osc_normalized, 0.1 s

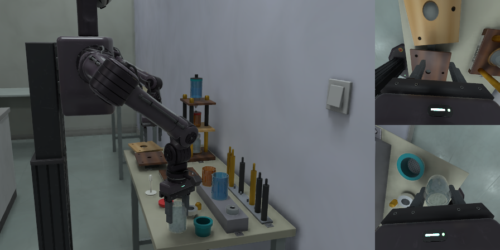R 296 -376 63, 0 0 -100, -86 -51 0, 58. L 342 345 113, 0 0 -100, 100 1 0, 61. Base. Camera 56 -1367 602, 26 94 -23, 97 -26 1

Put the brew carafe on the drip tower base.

[0.029, 0.091, 0.061, 0.000, 0.000, 0.000, 0.02, 0.000, 0.000, 0.000, 0.000, 0.000, 0.000, -0.10, 0.000, 0.000, 0.000]
